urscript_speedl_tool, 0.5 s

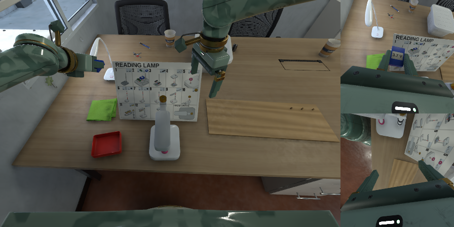R 107 331 372, 0 100 1, -39 -1 92, 110. L -272 330 461, 14 64 75, 98 1 -19, 35. Base. Head 0 54. Camera 679, 0 81 59, 100 0 0

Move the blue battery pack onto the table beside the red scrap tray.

speedl(in_tool([0.000, 0.000, 0.000, 0.00, 0.00, 0.00]), a=5) # right
rq_move(0) # right
speedl(in_tool([0.000, 0.000, 0.000, 0.00, 0.00, 0.00]), a=5) # left
rq_move(193) # left
set_base([-0.004, 0.016, 0.014])
set_head([0.00, 0.00])
